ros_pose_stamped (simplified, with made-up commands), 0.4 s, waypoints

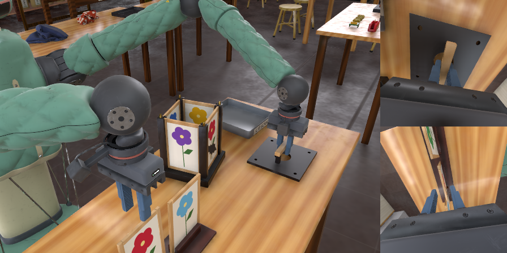R 868 -4 224, 0 0 -100, -98 -18 0, 32. L 829 581 35, 0 0 -100, 98 19 0, 16. Camera 1254 -232 657, -62 59 -52, 70 71 -2
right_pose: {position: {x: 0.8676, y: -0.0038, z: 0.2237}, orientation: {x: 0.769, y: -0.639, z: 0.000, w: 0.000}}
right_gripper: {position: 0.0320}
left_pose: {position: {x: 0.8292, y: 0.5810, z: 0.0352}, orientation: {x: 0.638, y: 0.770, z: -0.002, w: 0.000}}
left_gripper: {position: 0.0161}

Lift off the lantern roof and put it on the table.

right_pose: {position: {x: 0.8674, y: -0.0039, z: 0.2239}, orientation: {x: 0.770, y: -0.639, z: 0.000, w: 0.000}}
left_pose: {position: {x: 0.8300, y: 0.5803, z: 0.0351}, orientation: {x: 0.638, y: 0.770, z: -0.003, w: 0.000}}
left_gripper: {position: 0.0421}
